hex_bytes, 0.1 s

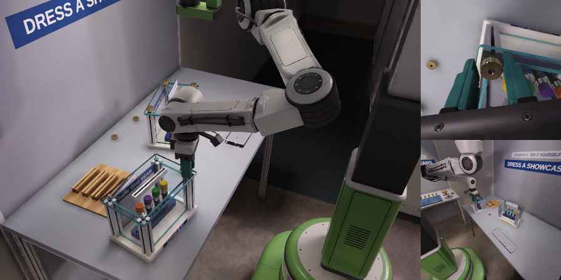R -57 722 795, -1 100 0, -18 0 -98, 32. Base. Camera 906, 1 61 79, 100 -1 0

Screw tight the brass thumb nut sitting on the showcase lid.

7FF800806802800525A7A800800800
